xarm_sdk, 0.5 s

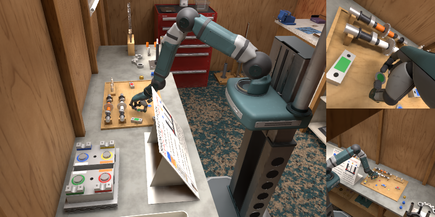R 555 -254 26, 0 0 -100, 88 -48 0, 12, tips 18 28 106, 17 66 108, 6 44 63. Base. Camera 533 873 846, -8 -81 -58, -100 9 2
arm.set_servo_cartesian([554.7, -254.3, 25.9, 179.7, -0.1, 61.2])
arm.set_gripper_position(108)
arm.move_thumb(17.5, 27.7, 106.2)
arm.move_index(17.4, 65.7, 107.5)
arm.move_middle(6.4, 44.1, 63.5)
base.move(0.0, 0.0, 0.0)

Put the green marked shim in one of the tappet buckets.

arm.set_servo_cartesian([601.6, -251.3, 139.7, 180.1, 0.0, 63.6])
arm.set_gripper_position(0)
arm.move_thumb(16.8, 30.4, 104.4)
arm.move_index(17.7, 60.5, 105.3)
arm.move_middle(6.4, 44.8, 63.0)
